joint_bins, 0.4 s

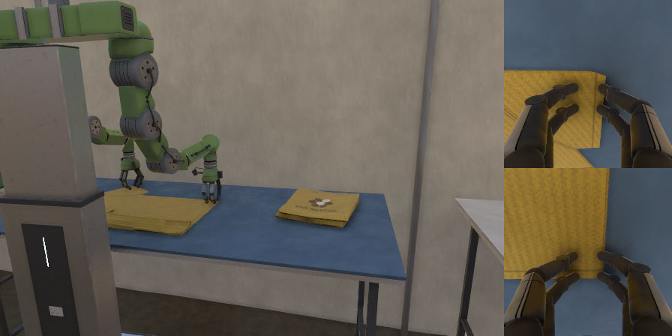R joints 14 3 19 75 139 120 129, 481 -299 16, 0 0 -100, 100 -6 0, 27, tips 18 -21 147, 18 21 146, -18 22 147, -18 -22 146. L joints -2 38 12 29 152 94 -62, 631 181 16, 0 0 -100, 81 -58 0, 27, tips 19 21 146, 18 -22 146, -18 -22 146, -18 21 146. Torso joints 770. Base. Camera -994 -793 548, 95 20 -24, 20 -98 -2

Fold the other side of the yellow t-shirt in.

128 127 129 129 128 129 127 34 128 133 128 128 123 128 128 124 128 128 132 128 128 125 131 130 127 130 127 37 128 124 128 128 131 128 128 131 128 128 124 128 128 128 128 128
